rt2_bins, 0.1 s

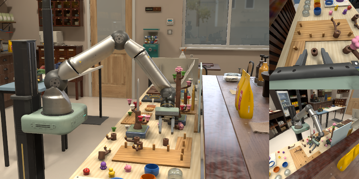R 607 -65 62, 5 -77 -64, -100 -7 0, 44. Camera 740 -1423 526, -20 96 -19, 98 20 0

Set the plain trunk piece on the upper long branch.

0 128 124 119 128 128 129 153
